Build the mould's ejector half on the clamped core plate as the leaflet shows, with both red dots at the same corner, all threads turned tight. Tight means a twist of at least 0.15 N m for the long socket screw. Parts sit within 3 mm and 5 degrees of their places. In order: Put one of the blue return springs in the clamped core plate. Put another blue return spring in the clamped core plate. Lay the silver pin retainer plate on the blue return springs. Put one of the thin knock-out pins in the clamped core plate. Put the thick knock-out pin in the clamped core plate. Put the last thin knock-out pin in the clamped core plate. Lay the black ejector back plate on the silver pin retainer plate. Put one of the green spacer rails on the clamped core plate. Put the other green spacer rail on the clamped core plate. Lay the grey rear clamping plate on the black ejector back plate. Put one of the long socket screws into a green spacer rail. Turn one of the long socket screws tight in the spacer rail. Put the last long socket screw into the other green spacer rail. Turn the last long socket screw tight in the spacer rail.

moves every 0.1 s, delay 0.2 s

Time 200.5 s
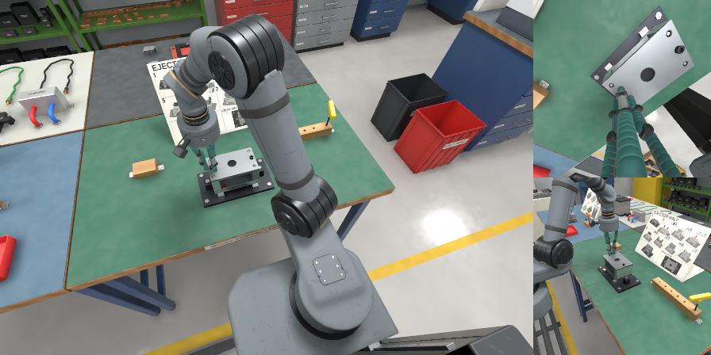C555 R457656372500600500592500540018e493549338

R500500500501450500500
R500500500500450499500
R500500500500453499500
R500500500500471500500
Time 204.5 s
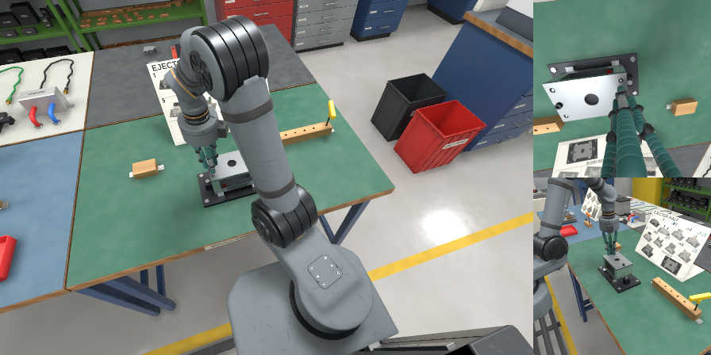C555 R457656372500600499441499419020e487548335

hold
R500494500
R501488500
R504486502500497500500
R509487505500492500504
R520488513500483499500
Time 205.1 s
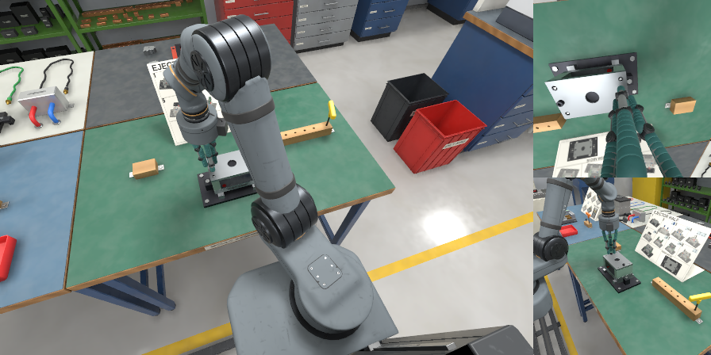C555 R457653372500600500441500419020e488547333

R531488520500475499508
R541489526500470500500
R548491530500467500506
R551493531500467499500
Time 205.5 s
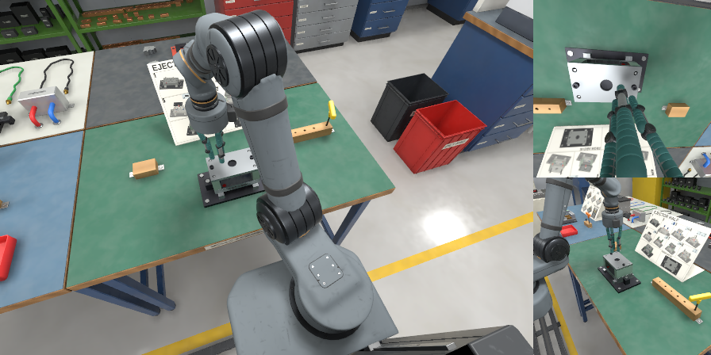C555 R465647377500600500462500407027e495545334

R550495531500468499505
R550497531500469500500
R551498531500469500505
R551498531500470499500
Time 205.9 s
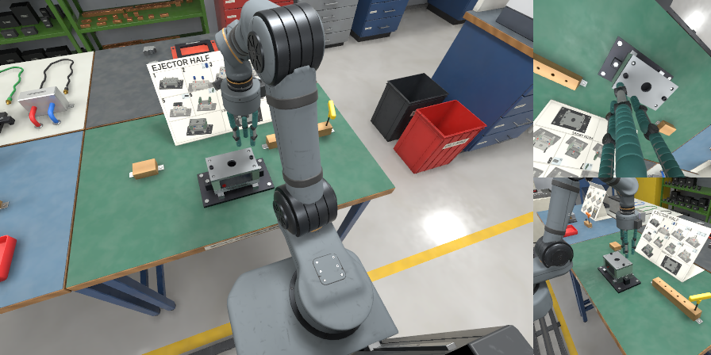C555 R487644390500600500511500401036e508546341

R550499532501470499505
R550500532501470499500
R551500531501471499504
R551501531500471500500
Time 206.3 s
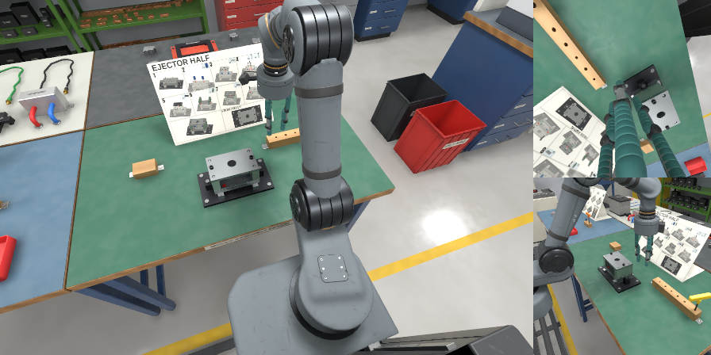C555 R509643404500600499554499416045e521549350

R550501531500471500503
R550502531501472499500
R550502531501472499500
R550503530501473500500
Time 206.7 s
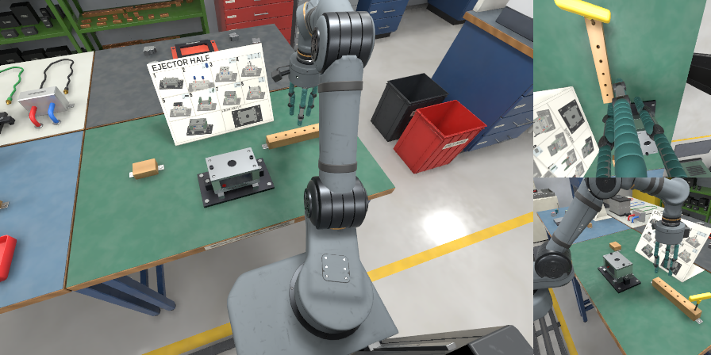C555 R531643418500600499585500447051e533556361

R547504529501475500500
R538504524501480499500
R527503518501487499500
R515501512501493499500
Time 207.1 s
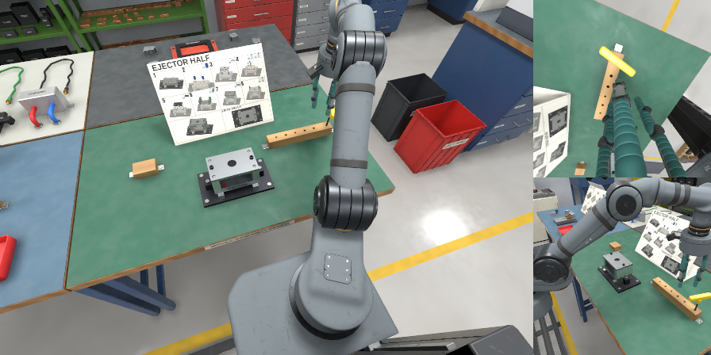C555 R553645430500600500599500485051e546569372

R508501506
R503500503
hold
hold
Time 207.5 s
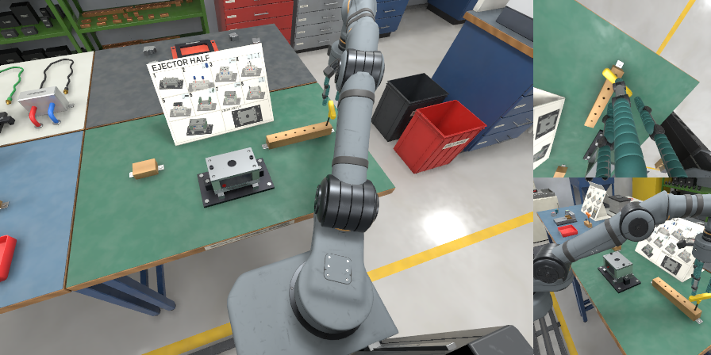C555 R561646436500600500600500498051e551580378

hold
hold
hold
R499500500
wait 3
